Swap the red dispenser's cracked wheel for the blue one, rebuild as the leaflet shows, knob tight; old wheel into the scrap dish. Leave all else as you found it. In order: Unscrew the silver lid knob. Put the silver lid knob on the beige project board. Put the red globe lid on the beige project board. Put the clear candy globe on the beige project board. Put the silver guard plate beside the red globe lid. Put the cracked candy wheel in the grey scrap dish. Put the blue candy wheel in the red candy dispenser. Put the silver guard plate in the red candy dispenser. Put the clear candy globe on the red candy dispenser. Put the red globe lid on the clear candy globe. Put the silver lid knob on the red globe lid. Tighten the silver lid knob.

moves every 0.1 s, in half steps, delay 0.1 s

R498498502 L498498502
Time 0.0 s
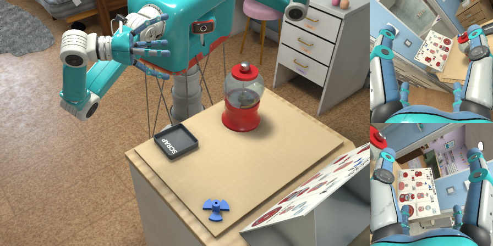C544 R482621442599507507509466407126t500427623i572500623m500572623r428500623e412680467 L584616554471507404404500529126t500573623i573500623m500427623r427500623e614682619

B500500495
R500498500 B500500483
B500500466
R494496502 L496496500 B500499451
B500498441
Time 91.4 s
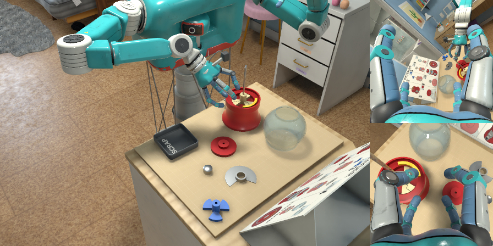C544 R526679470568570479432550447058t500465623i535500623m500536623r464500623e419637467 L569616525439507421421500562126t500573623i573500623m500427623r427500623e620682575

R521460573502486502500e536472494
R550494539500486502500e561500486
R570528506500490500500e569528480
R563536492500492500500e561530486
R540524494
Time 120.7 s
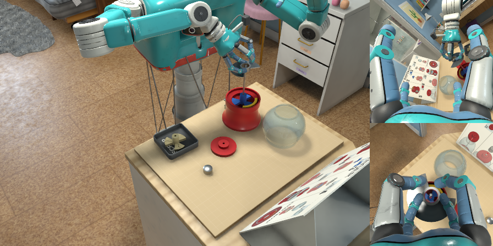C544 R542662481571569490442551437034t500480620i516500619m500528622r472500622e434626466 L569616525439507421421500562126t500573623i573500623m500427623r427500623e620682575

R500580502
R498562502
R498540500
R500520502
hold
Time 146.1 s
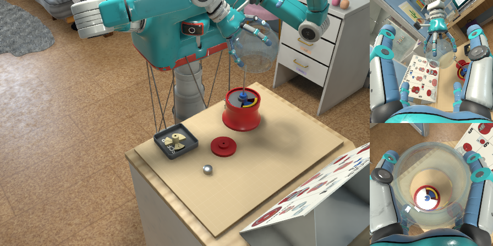C544 R542643479569572492442549435123t500432624i567500623m500568623r431500623e435613471 L569616525439507421421500562126t500573623i573500623m500427623r427500623e620682575

R481500519502508500500
hold
hold
R498514500
R496534500i479499503m499478503r524499503
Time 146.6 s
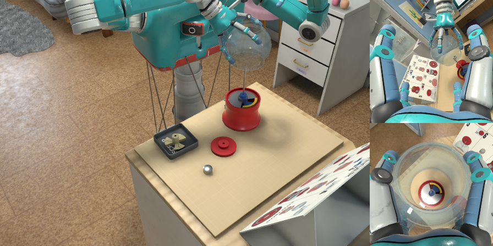C544 R538644482569572489438550439123t500432624i567500623m500568623r431500623e431611472 L569616525439507421421500562126t500573623i573500623m500427623r427500623e620682575

R496554498i479499503m499478503r524499503
R498566498i479499503m499478503r524499503
R498576500i479499503m499478503r524499504e503526488
R498576502i479499503m499478503r524499504
R498574502i479499503m499478503r524499504
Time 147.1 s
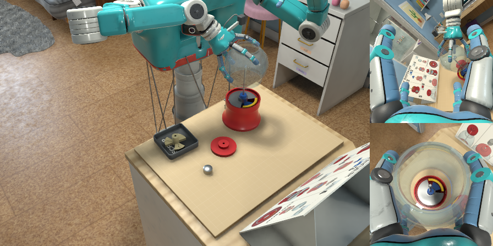C544 R538661482569572489438550439123t500431624i567500623m500568623r431500623e431617470 L569616525439507421421500562126t500573623i573500623m500427623r427500623e620682575

R500568502i479499503m499478503r524499504
R500554502i479498503m499478503r524498504
R500534502t500510502i479498503m499478503r524498504
R498514502i479498503m499478503r524498503
Ri479498503m499478503r524498503
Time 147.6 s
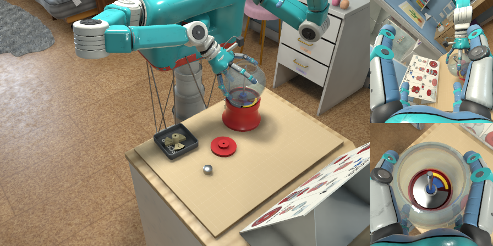C544 R538677482569572489438550439123t500431624i567500623m500567623r431500623e432625466 L569616525439507421421500562126t500573623i573500623m500427623r427500623e620682575

Ri479498503m499479503r524498503
Ri479498503m499479503r524498503
Ri479498503m499479503r524498504
Ri479498503m499478503r524498504
Ri479498503m499478503r524498504
R498496500i479498503m499478503r524498504
Ri479498503m499479503r524498504
Ri479498503m499479503r524498504
Ri479497503m498478503r524498503
R500496502i479497503m498478503r524497503
R500500502i479497503m498478503r524497504
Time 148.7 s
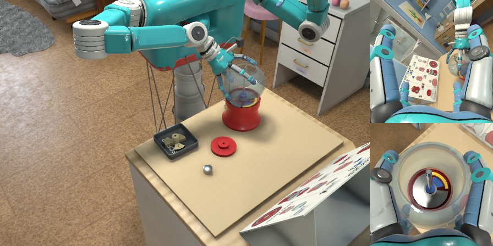C544 R538677482569572489438550439123t500431623i567500623m500567623r431500623e432626466 L569616525439507421421500562126t500573623i573500623m500427623r427500623e620682575

R500506504i478497503m498478503r524497504
R498510506i478497503m498479503r524497504
R498512504i479497503m498479503r525497504
R498512502i479497503m498479503r525497504e504500500
R500510502i479497503m498479503r525497504e506500500
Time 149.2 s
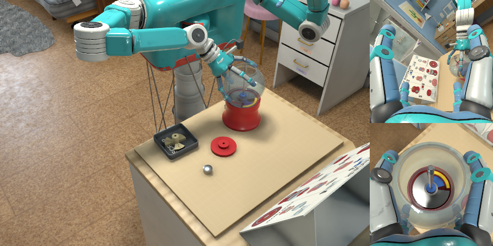C544 R538679482569572489438550439123t500431623i567500623m500567623r431500623e433627466 L569616525439507421421500562126t500573623i573500623m500427623r427500623e620682575

R500506502i479497503m498479503r525497503
R498504502500500502500i478497503m498479503r525497503
Ri478497504m498479504r525497504
R498502500500500500500i478497504m498479504r524497504
Ri478497504m498479504r524497504
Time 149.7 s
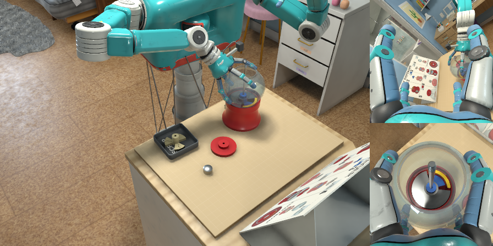C544 R538681482568572489438549438123t500431623i568500623m500567623r432500623e433627466 L569616525439507421421500562126t500573623i573500623m500427623r427500623e620682575

Ri478497503m498479503r524497503
Rt500494498i505500498m500504499r495500498
Ri507500497m500505498r493500497
Rt500493497i507500497m500506498r493500497
Rt500495498i505500498
Rt500497499i501500500m500502500r500500501
Rt500499500r502500502
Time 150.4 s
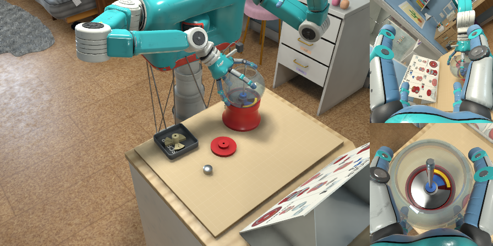C544 R538681482568572489438549439126t500424621i574500621m500573622r425500620e433627466 L569616525439507421421500562126t500573623i573500623m500427623r427500623e620682575

R500498502t500499500i499500501m500501500
Rt500499500m500502500r500500501
Rr498500500
Ri501500500m500502499
Rm500503499r497500499
Rr497500499
Ri502500500r497500499
R492490502m500501500
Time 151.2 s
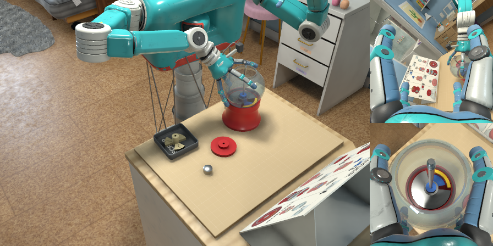C544 R538681482569572489438549439126t500421620i575500621m500578621r423500621e433628466 L569616525439507421421500562126t500573623i573500623m500427623r427500623e620682575

R482478505i502500500m500501500
R469466508i502500499
R459456510
R459456508
R468464506
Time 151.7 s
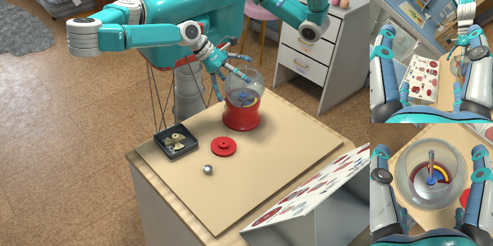C544 R532675483569572489438549439126t500421620i578500621m500579620r421500620e426624468 L569616525439507421421500562126t500573623i573500623m500427623r427500623e620682575

R480478505
R492490503
R498496502
hold
hold
R486484495500502500500t500514503i486500503m500485503r515500503
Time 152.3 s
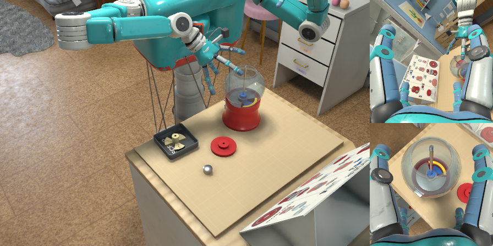C544 R527670484568572489438549438126t500421620i579500620m500579620r421500620e421621470 L569616525439507421421500562126t500573623i573500623m500427623r427500623e620682575

R473468484t500518503i482500503m500481503r518500503
R468458460500504500500i483500502m500484502r516500502
R468454434500506498500t500509500i487500500m500489500r512500500
R467452420500508498500i488500500m500489500r511500500
R465454416500508500500t500503500i488500500m500489500r511500500
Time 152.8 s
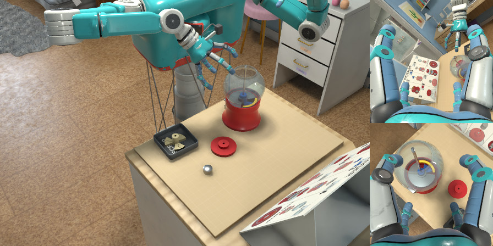C544 R521662475568572486437549441108t500439623i560500623m500560624r440500623e412620474 L569616525439507421421500562126t500573623i573500623m500427623r427500623e620682575

R467462412500508500500t500503500i487500500m500489500r512500500e475496514
R472480410500510500500t500505500i488500500m500489500r511500500
R487520423498512500500t500507500i488500500m500489500r511500500
R504562442498514500500t500510500i495500500m500488500r511500500
R518586469498512500500t500511500i495500500m500495500r505500500
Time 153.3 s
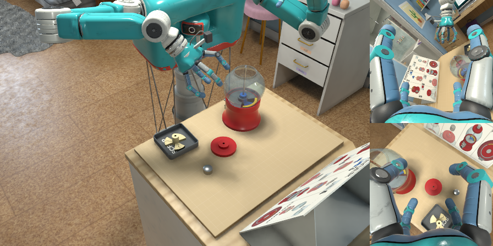C544 R514658451567571480432550446085t500446623i543500623m500545623r456500623e406621477 L569616525439507421421500562126t500573623i573500623m500427623r427500623e620682575

R525594490500510498500t500510500i496500500m500495500r505500500
R528596500500508498500t500510500
R528596502498508500500t500501500i496500500m500495499r505500499e538534474
R528592502498508500500t500505499i489500498m500489498r511500498
R526584504500506500500t500502500i498500500m500498500r502500500
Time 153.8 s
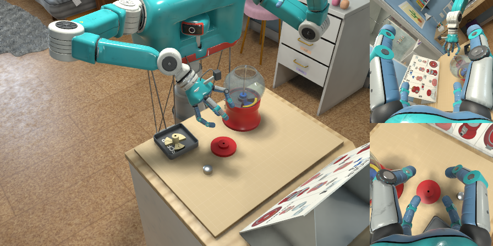C544 R520684447565571474427550453063t500460623i537500623m500537623r464500623e414630470 L569616525439507421421500562126t500573623i573500623m500427623r427500623e620682575

R518564501500504500500t500508499i493500499m500493499r506500499
R512542501498504498500t500502500i505500501m500505501r495500501
R506518502t500501500
hold
hold
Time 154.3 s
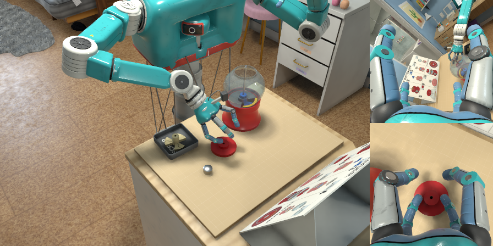C544 R525700447565570471426550456056t500464623i534500623m500533623r467500623e421639466 L569616525439507421421500562126t500573623i573500623m500427623r427500623e620682575

hold
R498516498
R498534498
R498540500
R498534500e510516497
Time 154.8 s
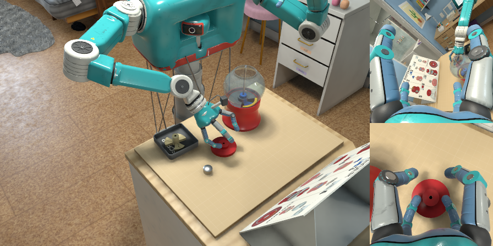C544 R525705447565570471426550456058t500464623i536500623m500536623r464500623e421642466 L569616525439507421421500562126t500573623i573500623m500427623r427500623e620682575

R500518500e504508498
hold
Rr498500500
Rr497500500
Rt500504500i496500500m500496500r503500500
R498504502t500512500i488500500m500489500r510500501
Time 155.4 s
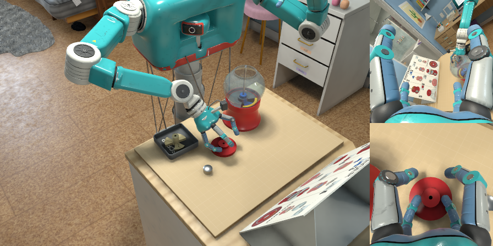C544 R525708447565570471426550456057t500464623i536500623m500535623r466500622e422644465 L569616525439507421421500562126t500573623i573500623m500427623r427500623e620682575

Rt500503500i495500499m500495499r504500500
R498504500t500505498i491500497m500491497r508500498
Rt500505497i489500495m500487495r512500495
R498504498500500502500t500507497r512500496
Ri493500498
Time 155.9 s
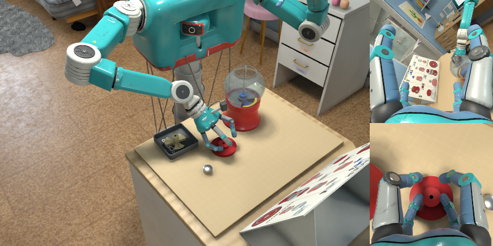C544 R525709447565570471426550456041t500474621i523500620m500528622r472500622e422645465 L569616525439507421421500562126t500573623i573500623m500427623r427500623e620682575

Rt500502500
R498498498i499500500
R498480498
R498456500
R500430502
R500414502500498498500
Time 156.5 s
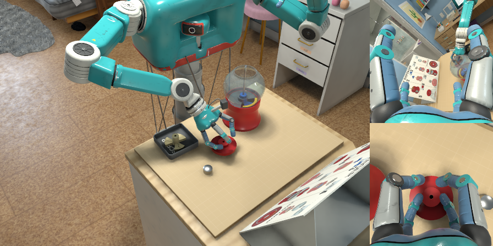C544 R524705447564571471425550456038t500477621i518500619m500528622r472500622e421642466 L569616524439507421421500562126t500573623i573500623m500427623r427500623e620682575

R500400502500494500500e489440513
R498392504500492500500e489436517
R498386504500492500500
R500388504500492500500
R503388510500490500500
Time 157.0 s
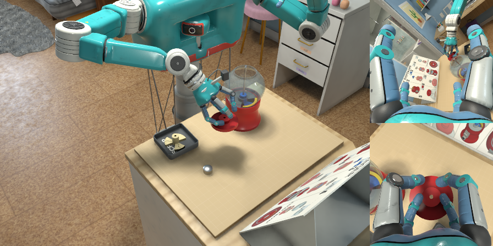C544 R524679447566571474428550452038t500477621i518500619m500528622r472500622e418627469 L569616525439507421421500562126t500573623i573500623m500427623r427500623e620682575

R509394521500488500500
R521406543500488500500
R532424564500488500500e526464506
R541450583500488500500e534468502
R546476593500488500500e542474499
